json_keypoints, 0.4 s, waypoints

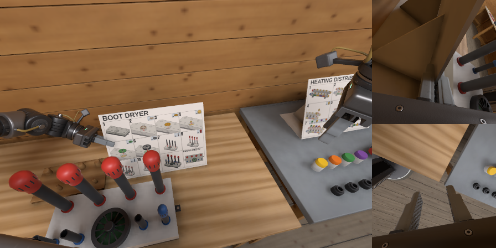R 408 -271 423, 0 0 -100, 84 -54 0, 40. L 482 370 158, 5 -90 -43, -82 -28 50, 3. Base. Camera 129 11 695, 68 10 -73, 14 -99 0
{"right": {"points": [407.8, -270.8, 543.4, 382.9, -254.9, 423.4, 432.9, -287.2, 423.5]}, "left": {"points": [476.2, 478.6, 209.6, 472.5, 367.3, 163.6, 491.1, 373.7, 152.2]}, "base": [0.0, 0.0, 0.000]}

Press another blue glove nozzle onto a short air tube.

{"right": {"points": [408.0, -270.6, 543.4, 383.1, -254.7, 423.3, 433.2, -287.0, 423.4]}, "left": {"points": [475.7, 478.6, 209.3, 460.9, 363.3, 170.4, 501.3, 377.4, 145.1]}, "base": [0.1, 0.0, 0.000]}
